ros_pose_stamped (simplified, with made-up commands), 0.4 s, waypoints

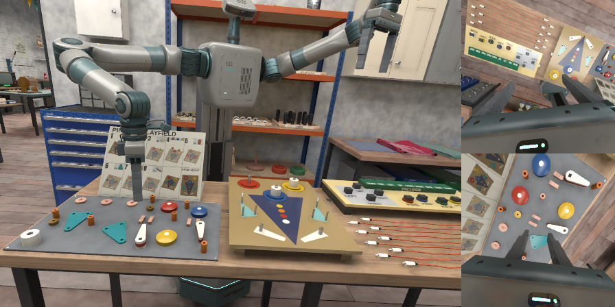R 468 -520 115, 0 0 -100, 99 -14 0, 50. L 632 229 533, 0 0 -100, 0 -100 0, 128. Base. Camera 1130 -598 452, -82 48 -30, 48 87 7
right_pose: {position: {x: 0.4675, y: -0.5195, z: 0.1153}, orientation: {x: -0.756, y: -0.654, z: 0.001, w: 0.002}}
right_gripper: {position: 0.0500}
left_pose: {position: {x: 0.6316, y: 0.2291, z: 0.5330}, orientation: {x: -1.000, y: 0.000, z: 0.001, w: 0.001}}
left_gripper: {position: 0.1280}
base: {forward: 0.0000, left: 0.0000, turn_left: 0.000}

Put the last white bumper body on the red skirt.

right_pose: {position: {x: 0.4468, y: -0.6920, z: 0.1143}, orientation: {x: -0.762, y: -0.648, z: 0.003, w: -0.002}}
left_pose: {position: {x: 0.6314, y: 0.2292, z: 0.5331}, orientation: {x: -1.000, y: 0.000, z: 0.001, w: 0.000}}
base: {forward: -0.0001, left: -0.0001, turn_left: 0.000}
